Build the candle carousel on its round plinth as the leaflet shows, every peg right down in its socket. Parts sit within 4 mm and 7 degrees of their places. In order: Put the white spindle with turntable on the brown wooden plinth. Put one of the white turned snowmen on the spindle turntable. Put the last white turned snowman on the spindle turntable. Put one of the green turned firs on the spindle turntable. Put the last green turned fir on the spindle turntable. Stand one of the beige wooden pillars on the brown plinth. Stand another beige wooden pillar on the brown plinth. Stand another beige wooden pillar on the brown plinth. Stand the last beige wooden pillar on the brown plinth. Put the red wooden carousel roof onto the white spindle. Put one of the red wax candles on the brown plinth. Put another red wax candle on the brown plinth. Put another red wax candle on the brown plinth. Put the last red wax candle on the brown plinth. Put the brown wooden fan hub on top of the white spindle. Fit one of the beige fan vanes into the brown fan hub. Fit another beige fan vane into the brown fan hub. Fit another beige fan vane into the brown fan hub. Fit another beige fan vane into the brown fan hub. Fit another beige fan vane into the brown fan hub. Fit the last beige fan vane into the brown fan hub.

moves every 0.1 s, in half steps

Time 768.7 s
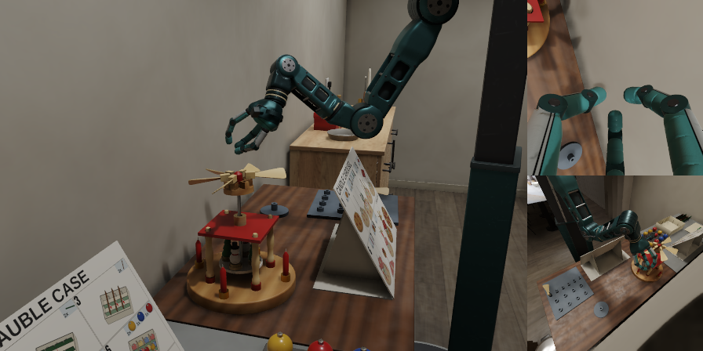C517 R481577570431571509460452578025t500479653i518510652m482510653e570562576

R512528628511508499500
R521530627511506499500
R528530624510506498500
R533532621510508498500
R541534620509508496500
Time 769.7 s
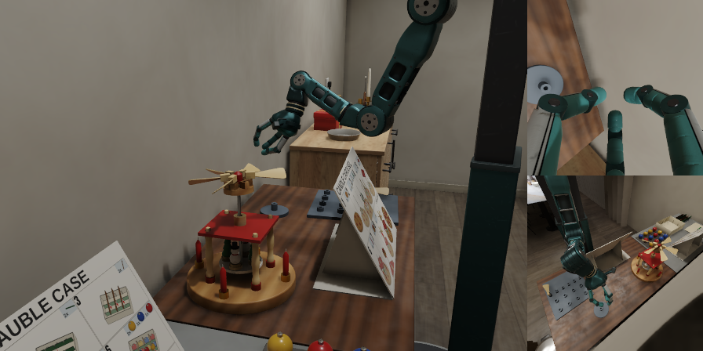C517 R501594632436572526467443575025t500479653i518510652m482510653e583565594

R579540596502506495500
R585540591499508494500
R591542584499508494500
R596542579499506494500
R601544573498506495500
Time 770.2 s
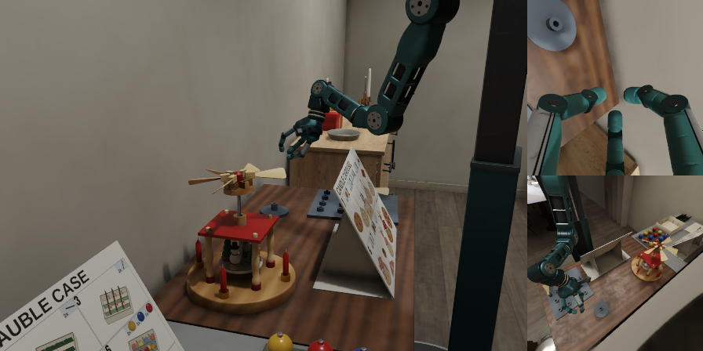C517 R523605656440575529468445577025t500479653i518510652m482510653e591566601

R605544566496508495500
R610544558494508496500
R614544552493508499500
R617544544491508500500
R618546536489508501500
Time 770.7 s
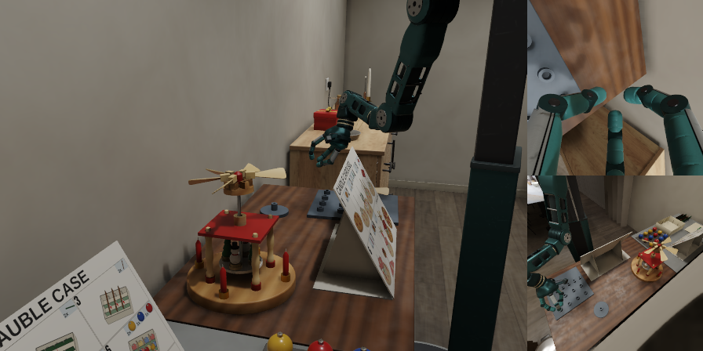C517 R549616669443577528471450581025t500479653i518510652m482510653e600565606

R620546527489508501500
R622546517488510503500
R622546506487510506500
R617544497485510507500
R601540489484508507500
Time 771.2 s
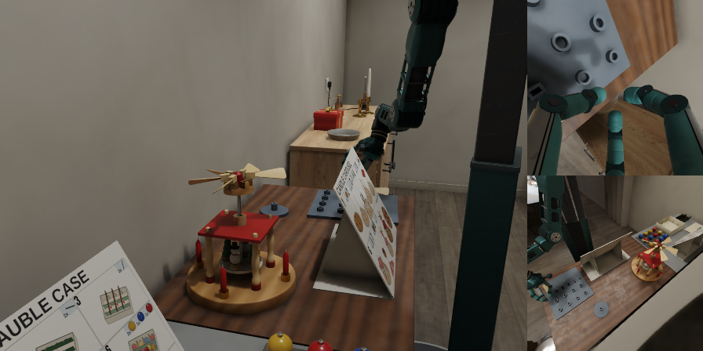C517 R583629674441578523481459589025t500479653i518510652m482510653e611563612

R580538483484506507500
R550530484487504506500
R526524484491502504500
R508514490
R502506495497500499500
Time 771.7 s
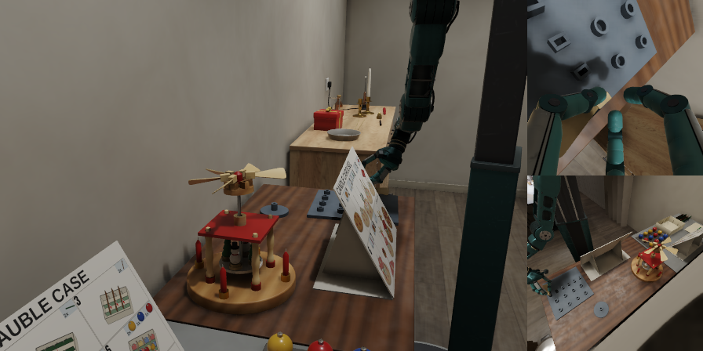C517 R595636670437576517485467593025t500479653i518510652m482510653e618560617

hold
R500500500
hold
hold
R502514499
R502526499
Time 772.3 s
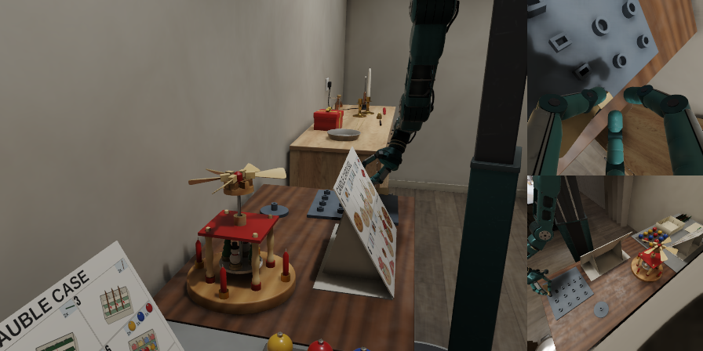C517 R596637670438577516485468594025t500479653i518510652m482510653e618559618

R502528499
R501522502
R500514500
hold
hold
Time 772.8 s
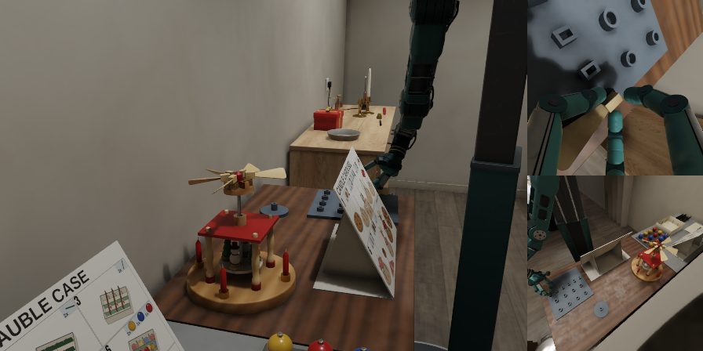C517 R596642670438576516485468594025t500479653i518510652m482510653e619557622

hold
Rt500507500i496498500m505497500
hold
R500500500500498500500m505497500
hold
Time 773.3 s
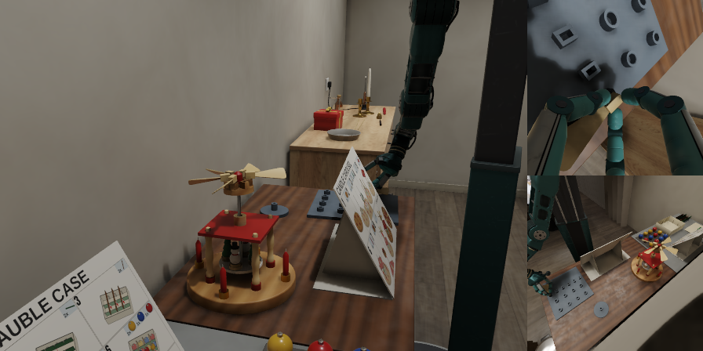C517 R596642670438577516485468593015t500485653i515508653m486508653e619557622

Rm503498499
R500500500t500502499m504497499
Rt500503498m506497498
Rt500504498m506496498
Rt500505497m506496497
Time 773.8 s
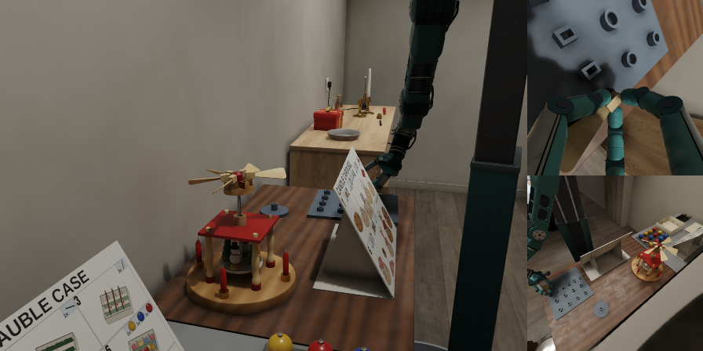C517 R596642670438577516484468593013t500485653i514508652m488507653e619557623

hold
hold
R500482500
R500464504502502499500
R497448521512506492500
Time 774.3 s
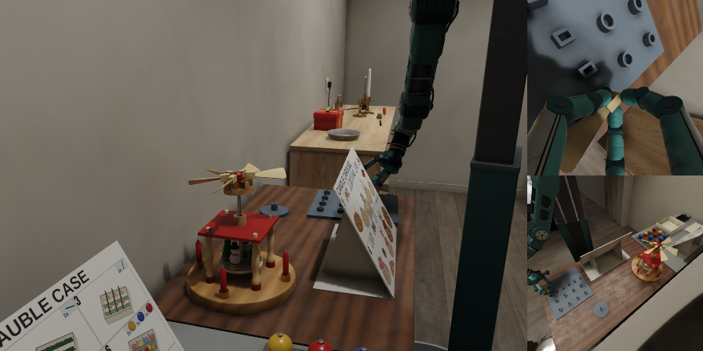C517 R596638671438577517485468593013t500486652i514508652m488507653e618559619

R488442541522510486500
R458436543525516478500
R424434537524522471500
R399438520519524469500
R386446506514524472500
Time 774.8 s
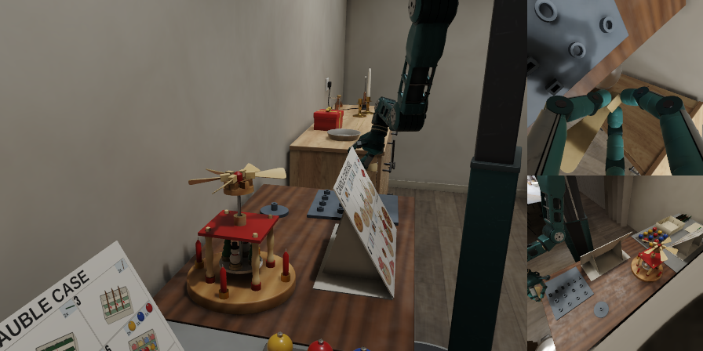C517 R583622680459582540490453588013t500486652i514508652m488507653e608566607

R382452492512524479500
R382454483512522483500
R385456475510520489500
R387456468509518491500
R388458461510516493500
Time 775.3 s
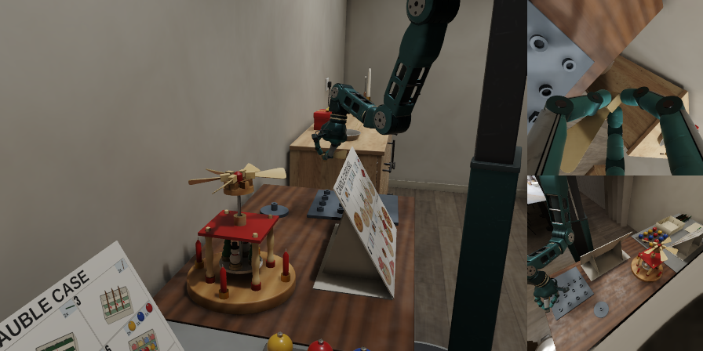C517 R554611675481582553498445584013t500486652i514508652m488507653e595566602

R390458456510514498500
R394460447509514500500
R398460441508512503500
R402460435508512503500
R405460431507510506500
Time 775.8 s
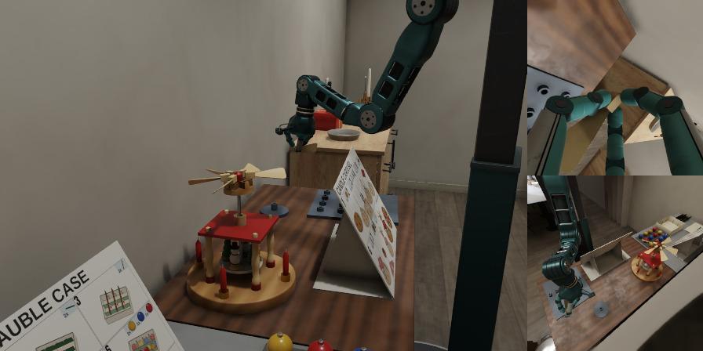C517 R527600661489578562508439579013t500486652i514508652m488507653e582564598

R409462425505508506500
R414464418503508507500
R418464412504508509500
R424464410502508510500
R430464404501506511500
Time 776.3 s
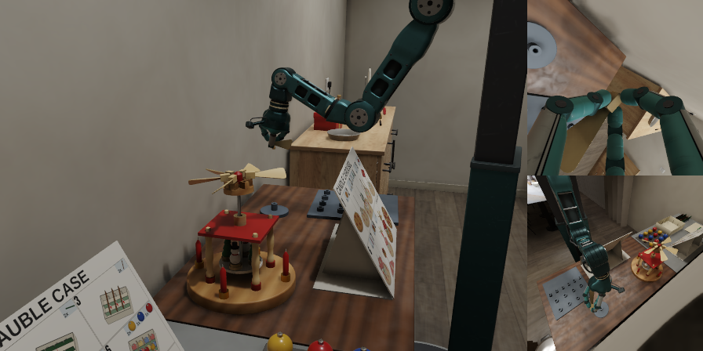C517 R505590640489574566518436575013t500486652i514508652m488507653e571561591

R435466400501506511500
R438468398499504512500
R444470396498504510500
R448470392496504511500
R454470389496504511500
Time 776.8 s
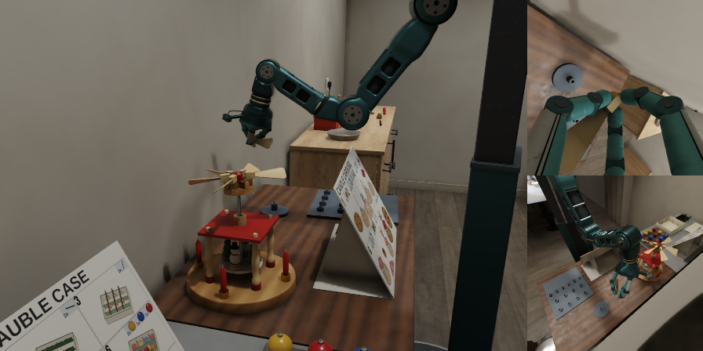C517 R490582613486574566528439574013t500486652i514508652m488507653e562557581

R461472386494502511500
R467472385494502511500
R471474384492502512500
R477474383492500512500
R483476380492500510500
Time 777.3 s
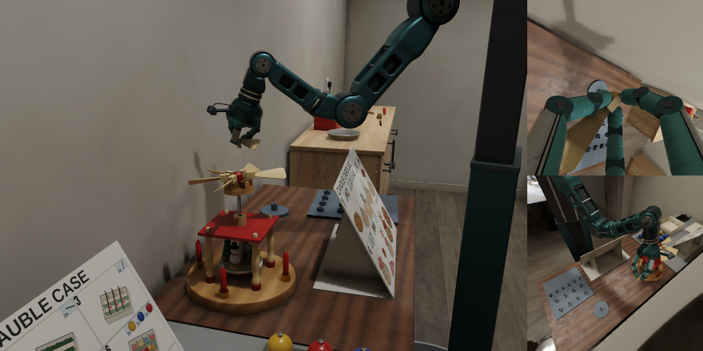C517 R482575586480575563535446576013t500486652i514508652m488507653e557553568

R489476380491500509500
R493478378489500509500
R498480380489500509500
R504482379489498509500
R511484379487498510500
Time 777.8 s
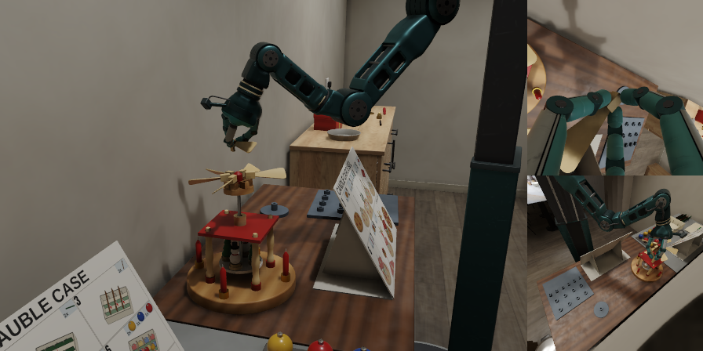C517 R480569551473579555539456581013t500486652i514508652m488507653e556549554

R517488378486498508500
R520490379485498507500
R524496384485496507500
R526502389487496506500
R528512406489496505500
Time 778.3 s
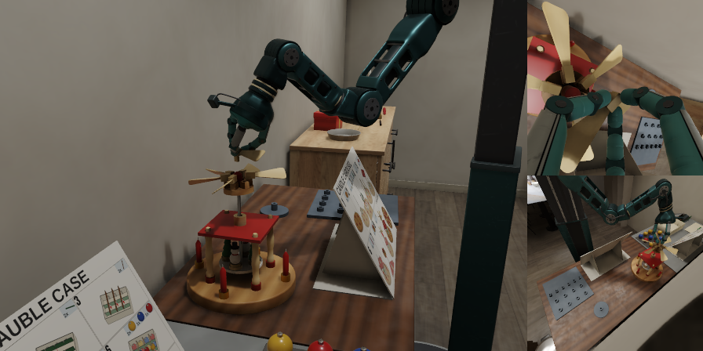C517 R485568520467583545540469586013t500486652i514508652m488507653e559547541

R523520426491496504500
R515526456492498501500
R508522479
R502516495
R501510497
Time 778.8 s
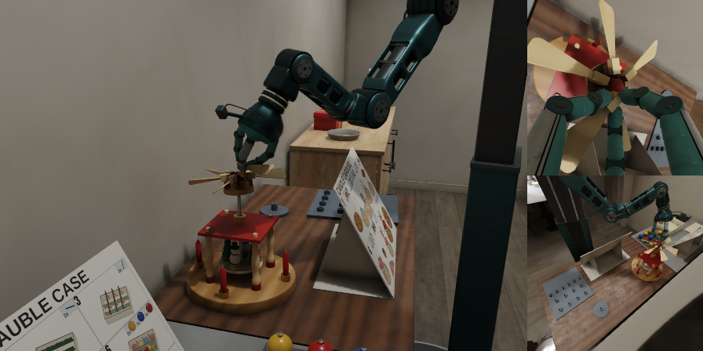C517 R489573509465585541539474588013t500486652i514508652m488507653e563548538

hold
hold
hold
R501502497507504497500
R501504497514506492500
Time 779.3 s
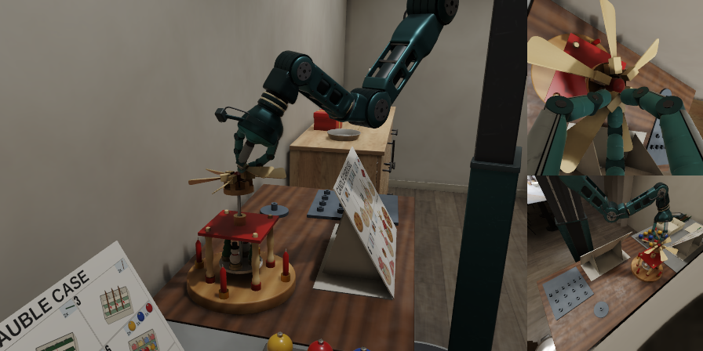C517 R489574508466584542539472588013t500486652i514508652m488507653e563547537

R500504496512506492500
R499506498506504495500
R501510497
R502512499
hold
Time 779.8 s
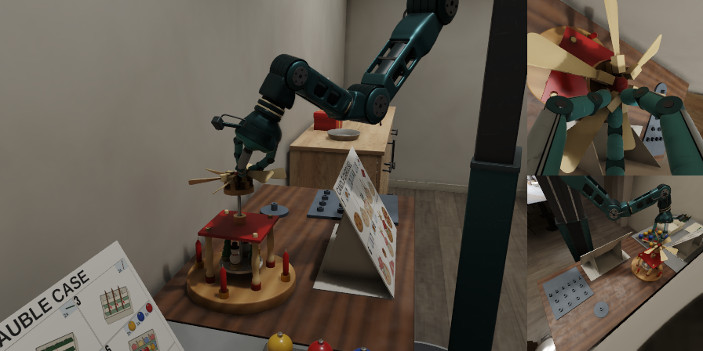C517 R489576508471583548541465584013t500486652i514508652m488507653e561544535

hold
hold
hold
R501508497503498503500
R505516496509496505500
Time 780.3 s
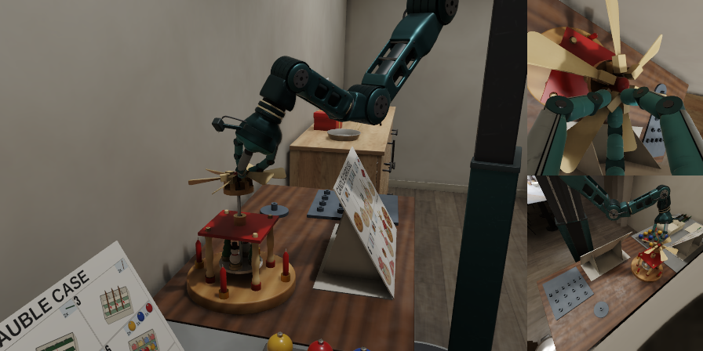C517 R489577507470582549540464584013t500486652i514508652m488507653e562545535

R508520494510496507500
R507516492508498507500
R505510496504498505500
R501504497
hold
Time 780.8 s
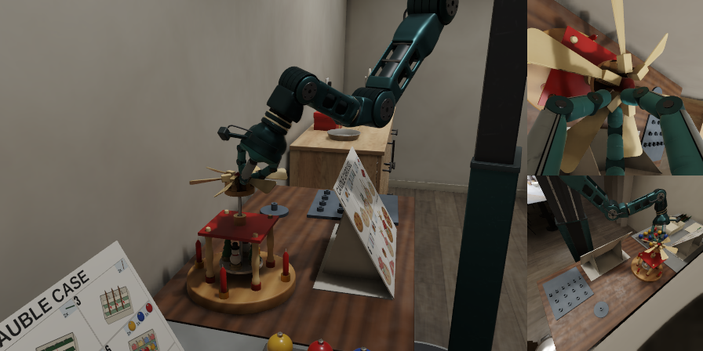C517 R490580506465578552540462583013t500486652i514508652m488507653e564546534

hold
R501500502499500503500
R502502504498498505500
R503502503498498505500
hold
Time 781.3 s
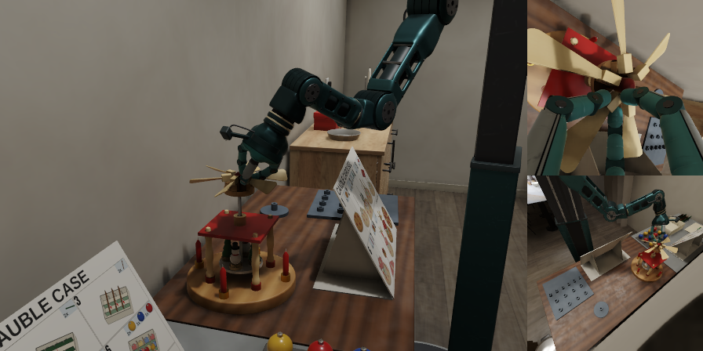C517 R491580507463578551540464584013t500486652i514508652m488507653e566548535

R501500502501500502500
hold
hold
hold
hold
Rt500500501m500500499
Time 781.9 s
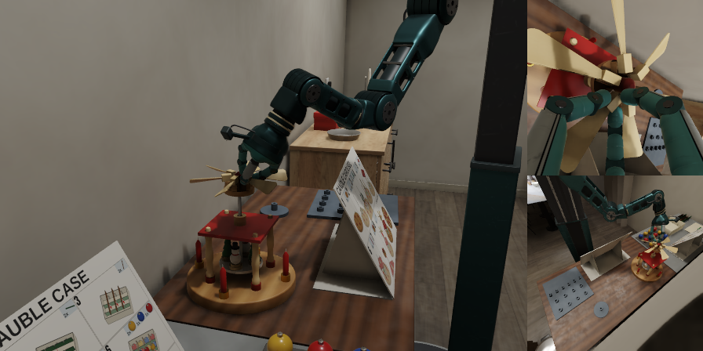C517 R491580507462577551541464584013t500486652i514508652m488507653e566548535

Rt500500501m500500499
Rt500499500i501500500m499500500
Rt500499499i502501500
Rt500498499m499501500
Rt500498499i503502500m498501500
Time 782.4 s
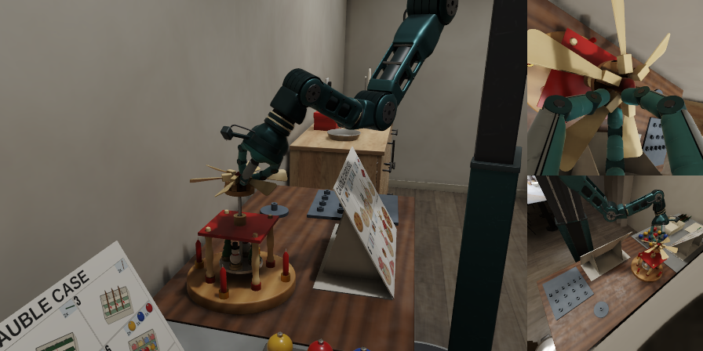C517 R491580507462577551541464584016t500484652i515509652m486508653e566548535

Rt500495500i505503500m494504500
Ri504502500
hold
Rt500498500
hold
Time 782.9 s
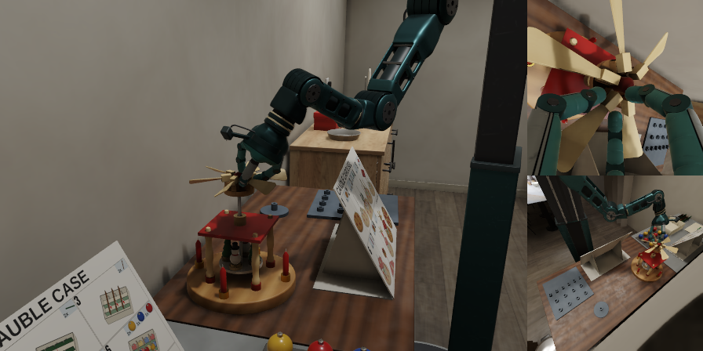C517 R491580507462577551541464584028t500478652i519511652m481511653e566548535

hold
R500498500
hold
R500494500
R500480500
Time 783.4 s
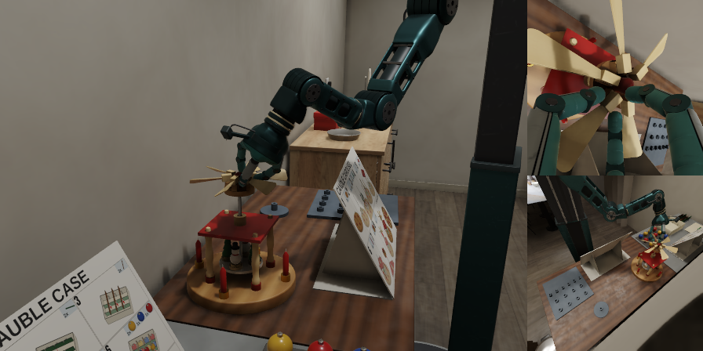C517 R491580507462577551541464584028t500478652i520511652m480511653e566548535

R501464502498500501500
R509442509497500503500
R514424516495500504500
R512410512494500507500
R504408505496500506500
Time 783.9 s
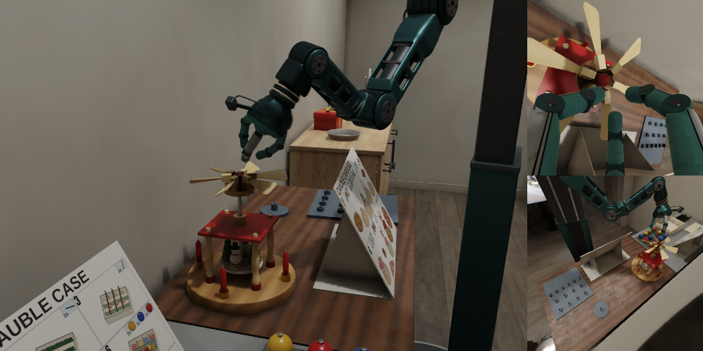C517 R492567509460578549541467585028t500478652i520511652m480511653e565547534

R496418495
R489436490503502497500
R489458490506502493500
R492476493506500493500
R497490497505500496500
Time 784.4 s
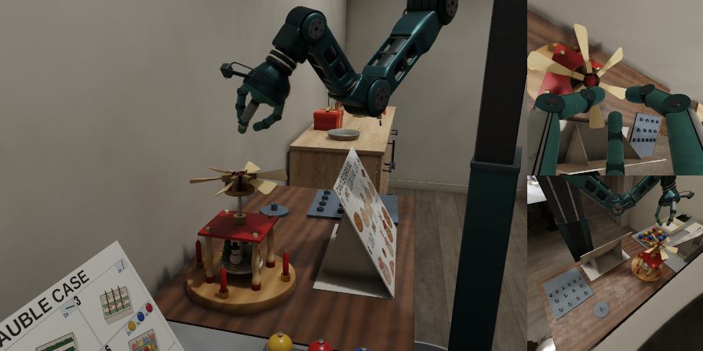C517 R491550507461577550541466585028t500478652i520511652m480511653e559538529

R499494498
R500498500502500499500
hold
hold
hold
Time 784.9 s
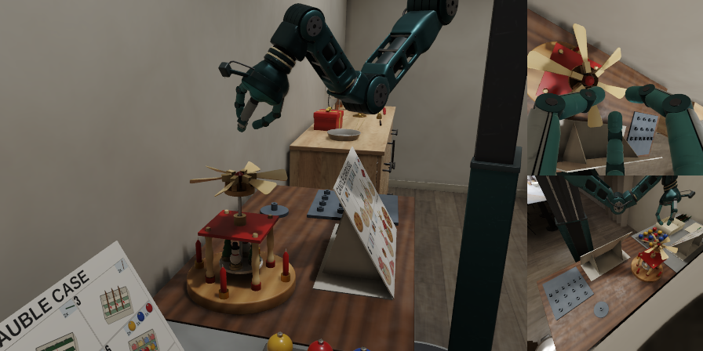C517 R491549507462577551541464584028t500478652i520511652m480511653e559537528

hold
hold
hold
hold
hold
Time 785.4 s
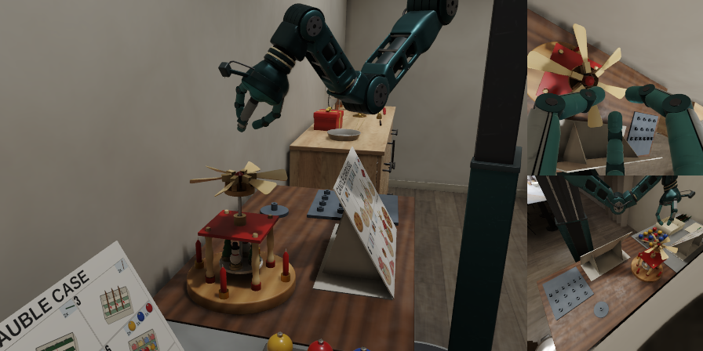C517 R491549507462577551541464584028t500478652i520511652m480511653e559537528

done
